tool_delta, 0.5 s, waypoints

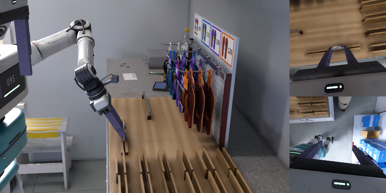R -262 228 673, 0 100 0, -10 0 -99, 128. L -78 605 1206, 49 87 5, 10 0 -99, 49. Base. Camera 1572, 0 36 93, 100 -1 0

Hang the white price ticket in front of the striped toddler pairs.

R500500500 L606343438499501500496
